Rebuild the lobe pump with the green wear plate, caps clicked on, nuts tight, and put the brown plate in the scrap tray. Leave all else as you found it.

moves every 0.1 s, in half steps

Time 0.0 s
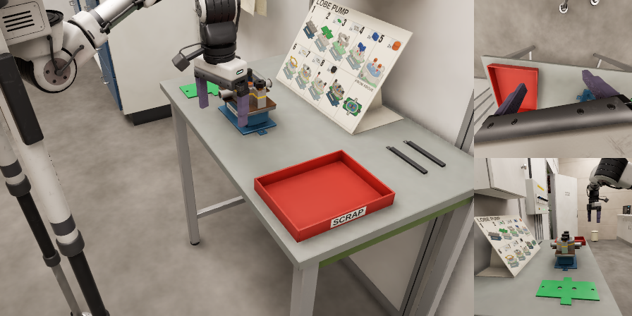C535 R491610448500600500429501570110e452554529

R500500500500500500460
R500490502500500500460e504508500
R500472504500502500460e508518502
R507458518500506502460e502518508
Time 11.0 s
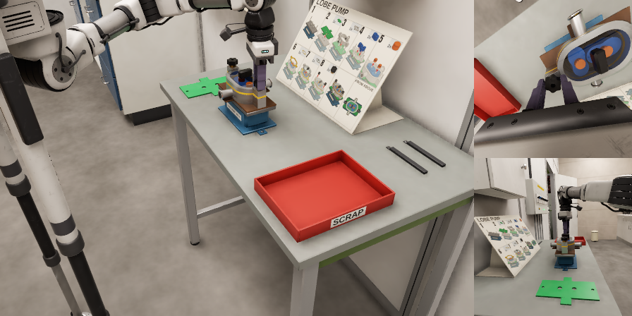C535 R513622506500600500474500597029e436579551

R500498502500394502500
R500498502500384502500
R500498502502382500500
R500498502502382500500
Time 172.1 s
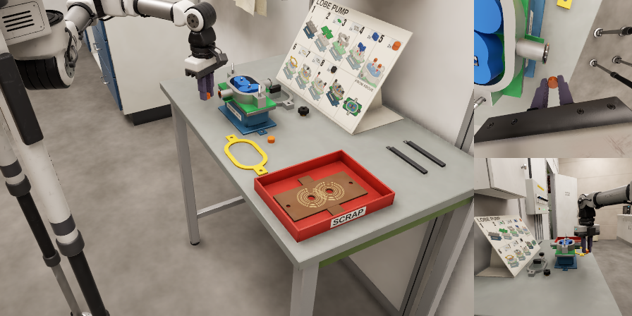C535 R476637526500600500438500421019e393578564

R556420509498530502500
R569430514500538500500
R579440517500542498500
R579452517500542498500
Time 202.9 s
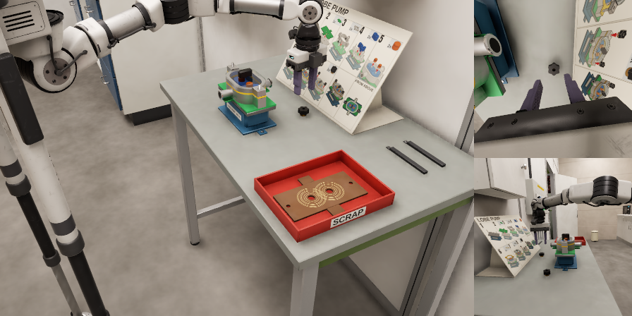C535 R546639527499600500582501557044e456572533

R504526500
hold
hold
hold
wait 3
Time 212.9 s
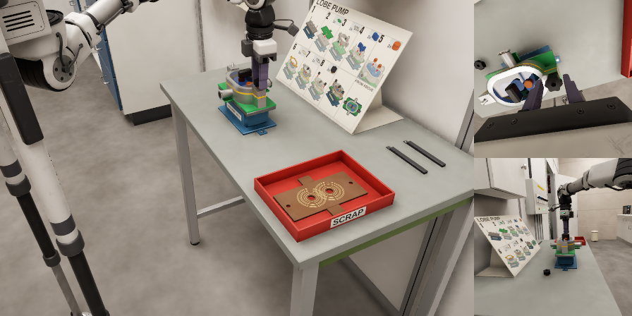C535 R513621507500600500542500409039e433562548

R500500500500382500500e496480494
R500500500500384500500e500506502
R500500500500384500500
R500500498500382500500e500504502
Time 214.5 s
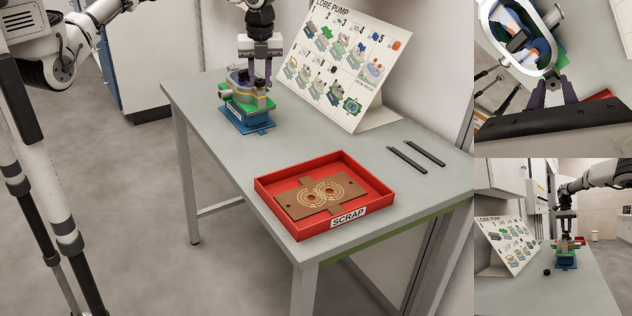C535 R513621507500600500600500492029e433562549

R500502500500618500500
R500502500500618500500
R500502500500618500500
R500502500500618500500
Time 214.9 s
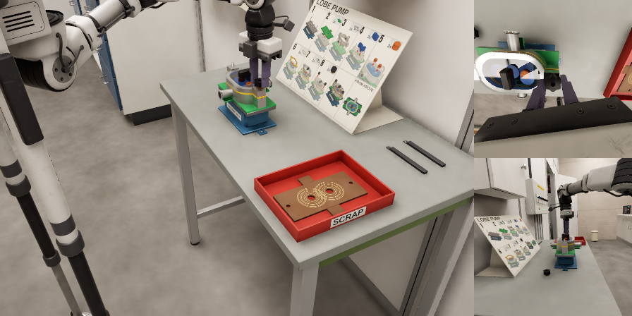C535 R513621506500600500558500419029e434567550

R500502500500618500500
R500502500500618500500
R500502500500618500500
R500502500500618500500e504528504
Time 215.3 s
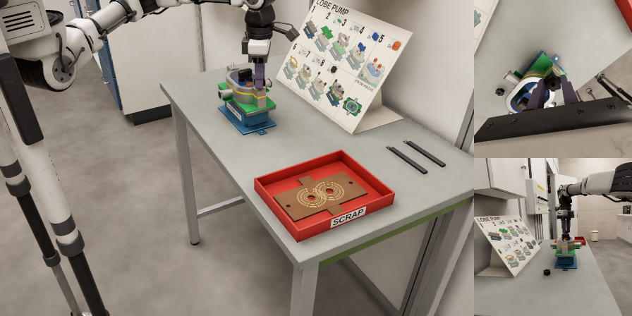C535 R513621506500600500475500403029e435572550

R500504500500618500500
R500504500500618500500
R500504500500618500500
R500504500500618500500
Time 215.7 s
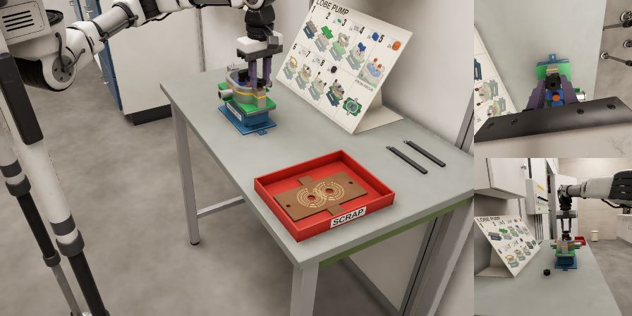C535 R513621506500600500410500457029e436576551

R500504500500618500500
R500504500500618500500e502496498
R500504500500616500500e496484500
R500504502500616500500
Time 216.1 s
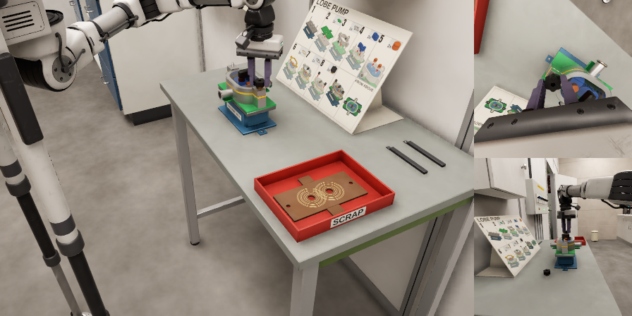C535 R513621506500600500409500541029e436576551

R500504502500618502500
R500504500500618500500
R500504500500618500500
R500504500500610500510
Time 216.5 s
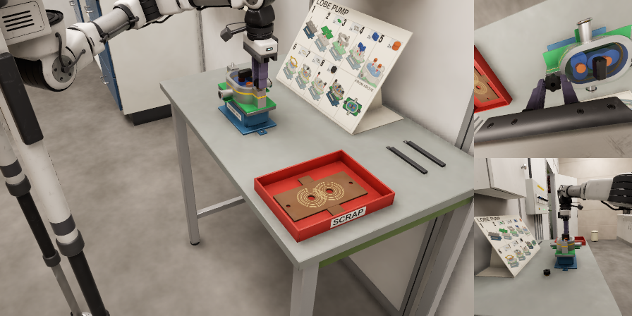C535 R513621506500600500473500596029e436578551

R500504500500570500500
hold
R500504500500504500500
hold
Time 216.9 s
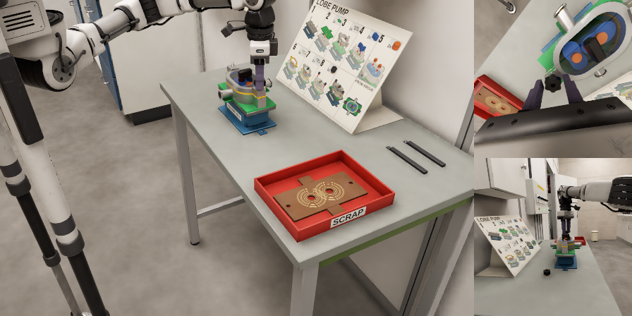C535 R513621506500600500504500600039e436579551

hold
R500500500500450500500
R500500500500402500500
R500500500500384500500
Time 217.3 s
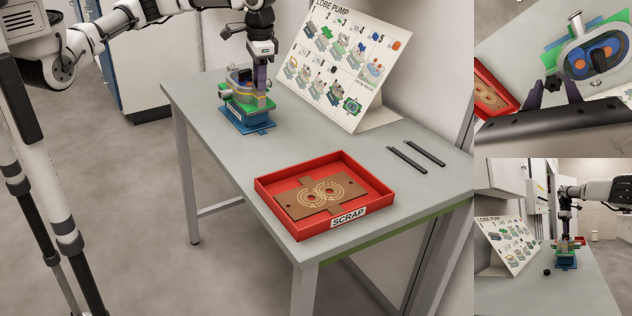C535 R513622506500600500470500595039e436578551

R500500500500384500500
R500500500500382500500
R500498500500382500500e500490498
R500498500500382500500
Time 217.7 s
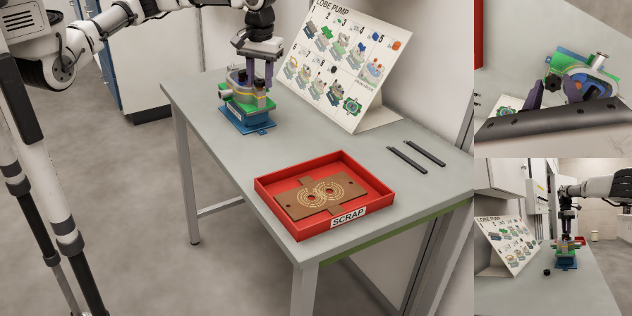C535 R513621506500600500408500538039e436574551

R500500500500382500500
R500500502500382500500
R500500500500382500500
R500500500500382500500
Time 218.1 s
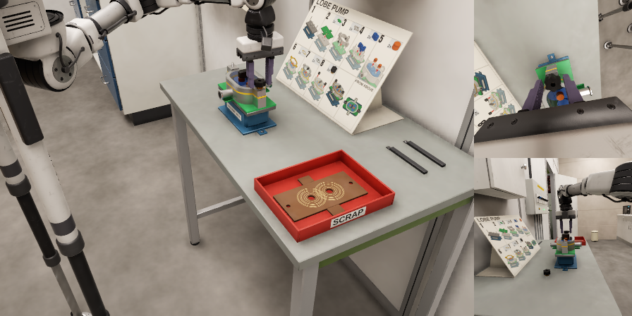C535 R513621506500600500411500454039e435571550

R500500500500382500500
R500498500500384498500
R500500500500384500500
R500500500500382500500e496480496
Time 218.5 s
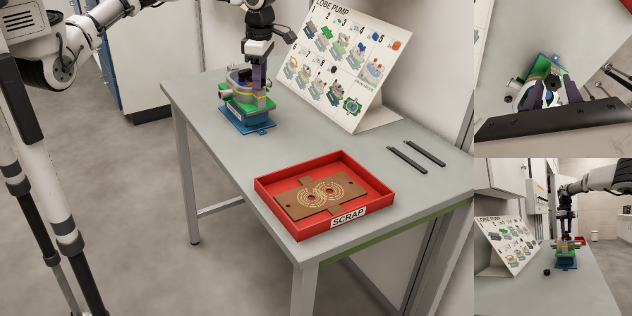C535 R513621507500600500478500402039e434566549

R500500500500382500500
R500498500500382500500
R500498500500382500500
R500500500500382500500e496478494
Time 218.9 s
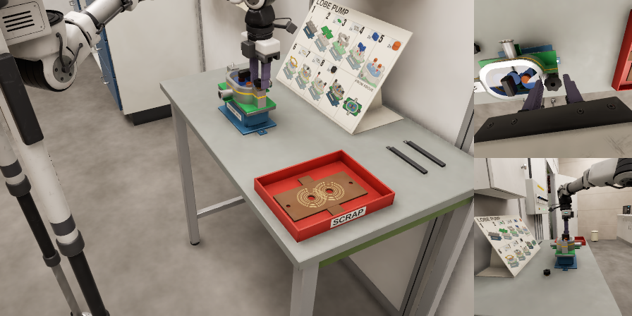C535 R513621506500600500561500421039e433560548

R500500500500382500500e500500500
R500500500500384500500e502506502
R500500500500384500500e500500500
R500500500502382500500e502504500
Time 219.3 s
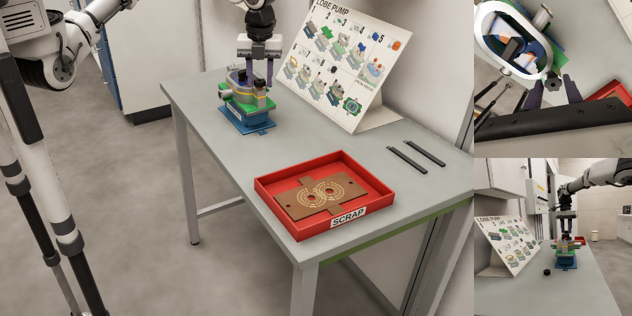C535 R513621507500600500600500495039e433560548

R500500500500390500460
R500500500500430500500
R500498500
hold
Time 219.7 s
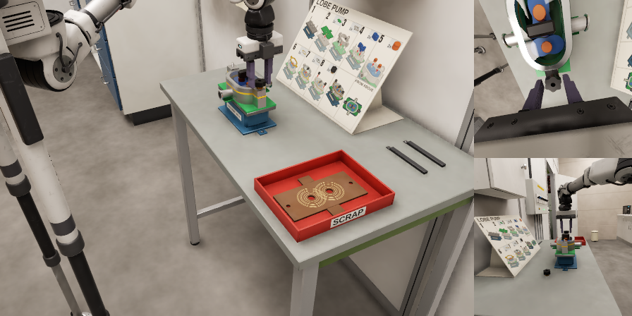C535 R513621506500600500589500546031e433559548

hold
hold
R500500500500508500500
R500502500500548500500
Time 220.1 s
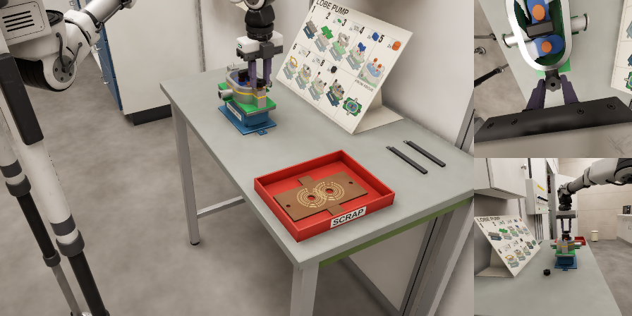C535 R513621506500600500590500544030e433559548

R500502500500592500500
R500502500500614500500e508534508
R500502500500618500500
R500502500500618500500
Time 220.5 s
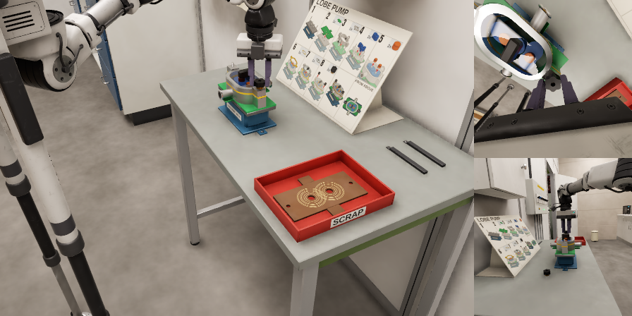C535 R513621506500600500596500471030e434565549

R500502500500618500500
R500502500500618502500
R500502500500618502500
R500502500500618500500
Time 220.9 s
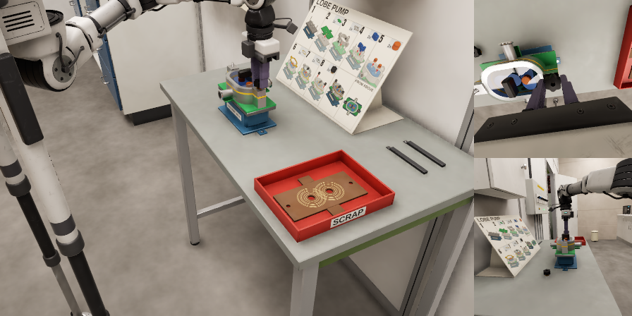C535 R513621506500600500539500408030e435569550

R500502500500618500500
R500502500500618500500
R500502500500616500500
R500504500500616500500
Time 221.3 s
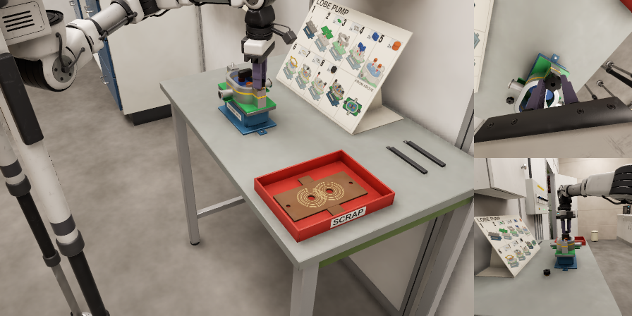C535 R513621506500600500455500411030e435573551

R500504500500618500500
R500504500500618500500
R500504500500618500500
R500504500500618500500
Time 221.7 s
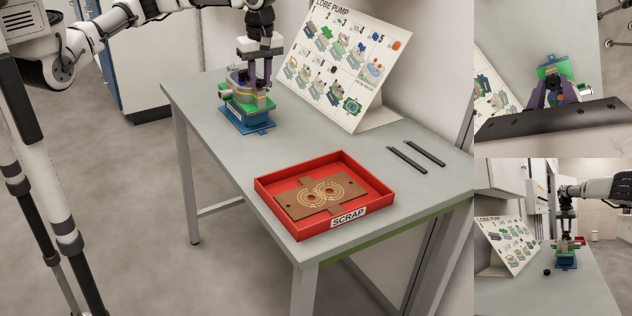C535 R513621506500600500406500467030e436576551

R500504500500618500500e500502500
R500504500500618500500e498492500
R500504500500618500500
R500504500500618500500
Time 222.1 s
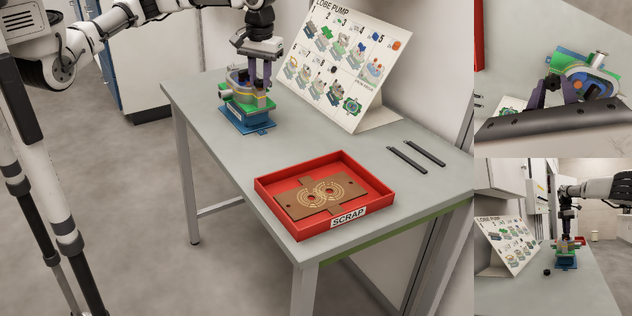C535 R513621506500600500420500560030e436576551

R500504500500618500500
R500504500500618500500
R500504500500610500510
R500504500500570500500
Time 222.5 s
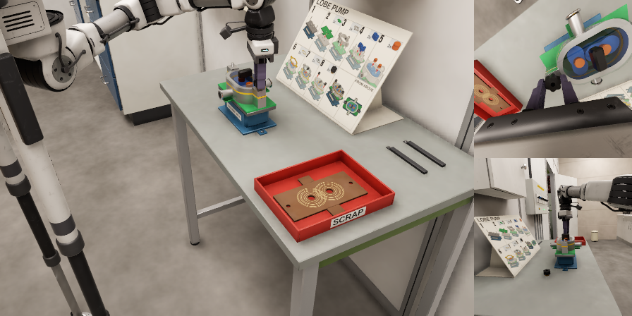C535 R513621506500600500493500600030e436579551

hold
hold
R500502500500500500500
hold
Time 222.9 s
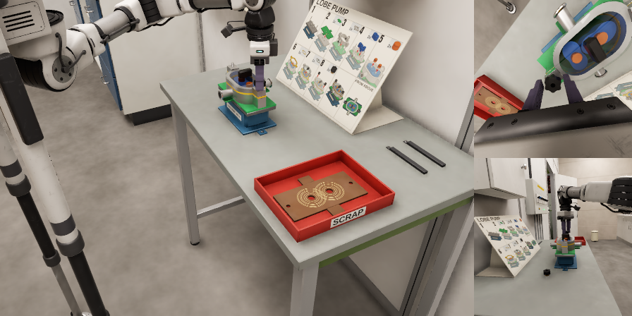C535 R513622506500600500504500600040e436579551

hold
R500500500500450500500
R500500500500402500500
R500498500500384500500
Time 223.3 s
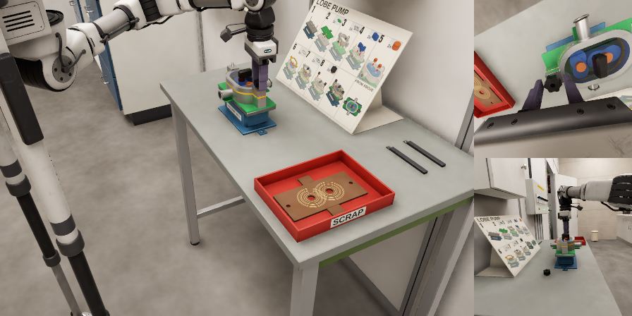C535 R513622506500600500460500592040e436578551

R500498500500384500500
R500500500500382500500
R500500500500382500500
R500500500500382500500
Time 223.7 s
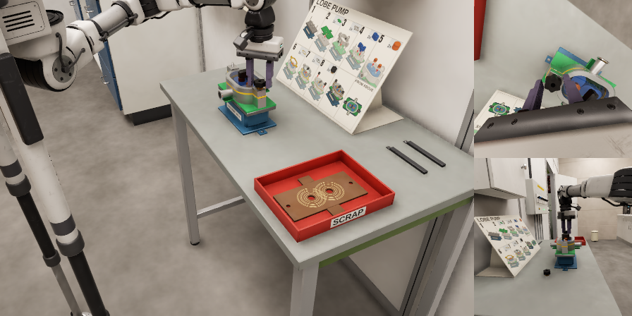C535 R513622506500600500404500528040e436574551

R500500500500382500500e496488500
R500500500500382500500
R500498500500382500500
R500498502500382500500
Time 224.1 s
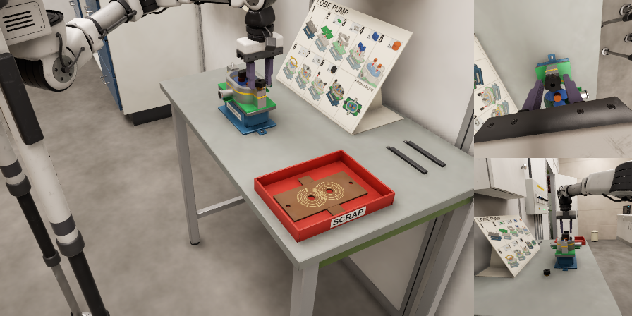C535 R513622506500600500411500454040e435571550

R500500502500382500500
R500500500500382500500
R500500500500384500500e496484498
R500498500500384500500
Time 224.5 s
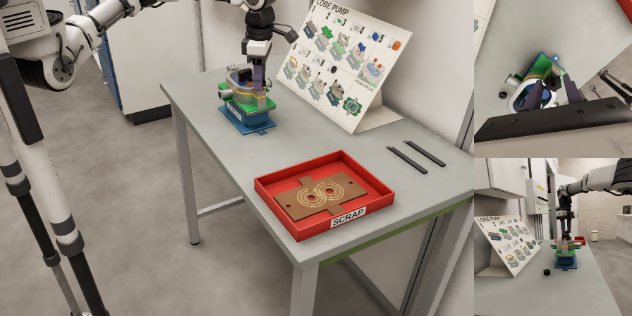C535 R513621507500600500489500401040e434566550

R500500500500382500500
R500500500502382500500
R500500500502382500500
R500500498500382500500
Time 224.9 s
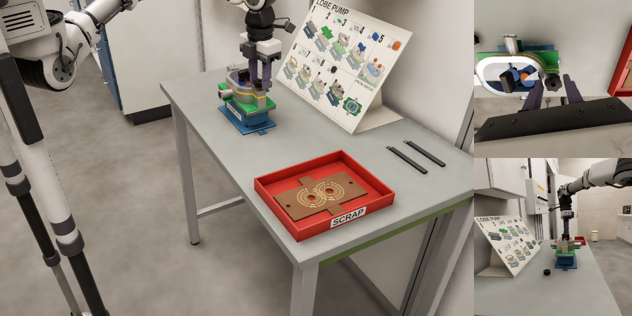C535 R513621507500600500561500421040e433561548

R500498500500382500500e500502500
R500498500500382500500e500510504
R500502500500384500500
R500500500500384500500e500500500
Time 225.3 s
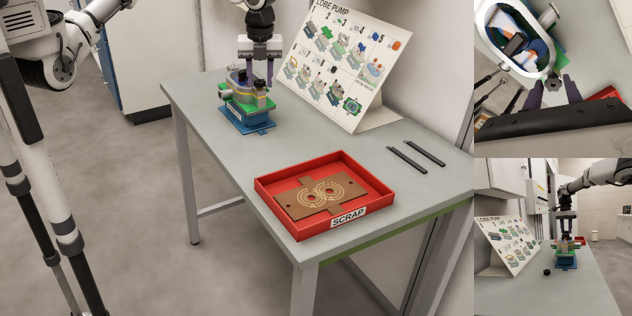C535 R513621507500600500600500495040e433559548

R500498500500390500460e502508502
R500500500500430500500
R500500500500474500500
hold
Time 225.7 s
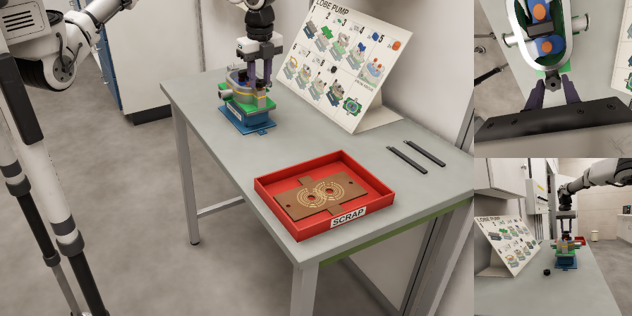C535 R513621507500600500588500547030e433560548

hold
hold
R500500500500508500500
R500500500500548500500
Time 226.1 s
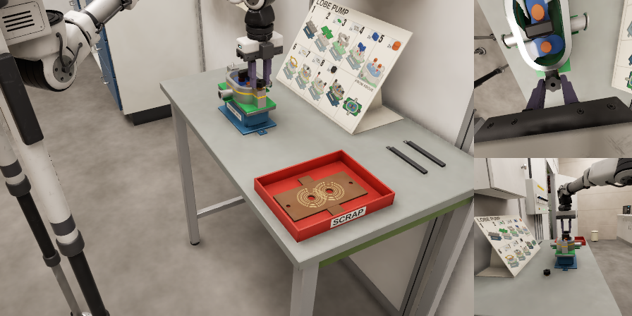C535 R513621507500600500591500541030e433560548

R500500500500594500500
R500500500500614500500
R500502500500616500500
R500502500500618500500
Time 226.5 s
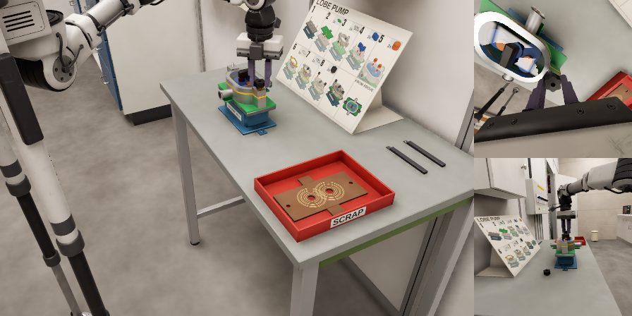C535 R513621507500600500592500461030e434565549

R500502500500618500500
R500502500500618500500
R500502500500618500500
R498502500500618500500
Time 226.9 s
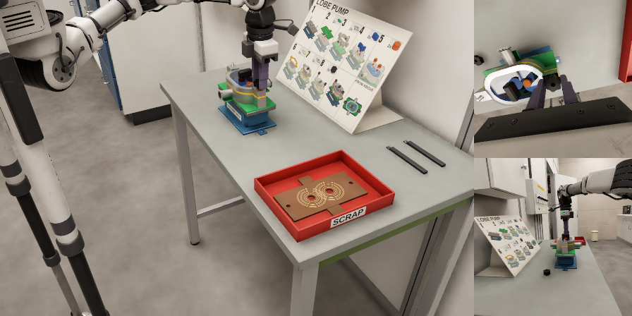C535 R513621506500600500529500404030e435569550

R498502500500618500500
R498502500500618500500
R498502500500618500500
R500502500500618500500
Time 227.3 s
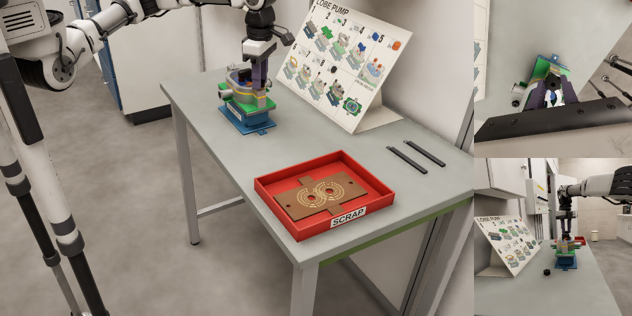C535 R513621506500600500454500411030e435573551

R500502500500618500500
R500502500500618500500
R500502502500618500500
R500504502500618500500
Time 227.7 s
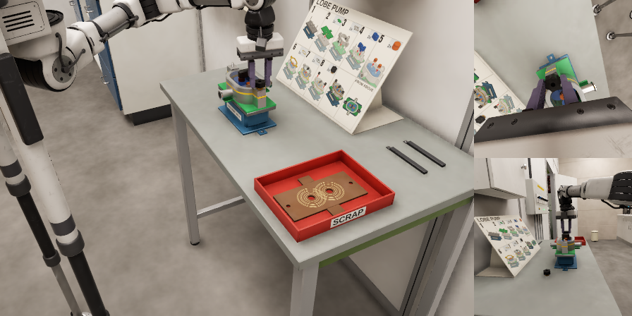C535 R513621506500600500401500489030e436576551

R500504502500618500500
R500504502500616500500e498492500
R500504502500616502500
R500504502500618502500
